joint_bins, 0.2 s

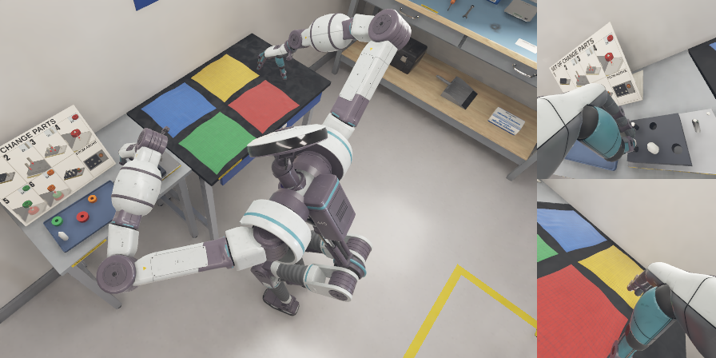R joints 47 137 -41 115 -29 19 152, 544 -630 959, 0 0 -100, 100 0 0, 119, tips 21 -14 152, 30 130 154, 6 130 155. L joints 118 47 -68 120 55 -102 75, 728 159 951, 0 4 -100, -97 -22 -1, 3, tips 22 -44 153, 30 -60 153, 5 -74 155. Torso joints 276. Base. Camera -53 646 2158, 21 -50 -84, -87 -48 7

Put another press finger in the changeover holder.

127 128 128 128 128 128 128 255 128 128 128 128 128 128 128 128 128 131 116 123 128 127 120 137 0 128 128 128 128 128 128 128 128 128 129 128 128 128
